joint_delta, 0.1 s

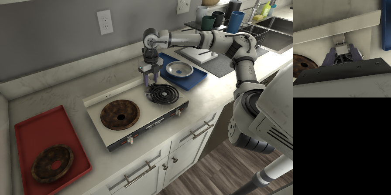R joints 53 104 -82 108 -74 93 -123, 705 22 92, 0 0 -100, -1 -100 0, 46. Torso joints 679. Base. Camera 201 393 585, 59 -41 -69, -57 -82 -1

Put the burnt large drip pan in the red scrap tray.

R501504505499505504500500 B500500500
